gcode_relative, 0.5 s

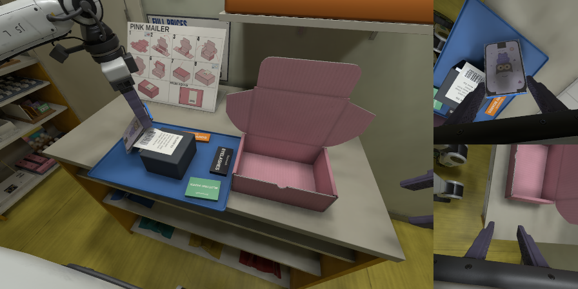R 368 -256 950, 25 18 -95, 97 0 25, 50. L 498 351 917, 11 -9 -99, 71 71 2, 90. Base. Head 16 45. Camera 148 23 1218, 68 20 -71, 28 -96 0

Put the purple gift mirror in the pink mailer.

T2 G91 G1 X-28.9 Y-133.7 Z2.2 A0.0 B-0.1 C-22.0 S85.9
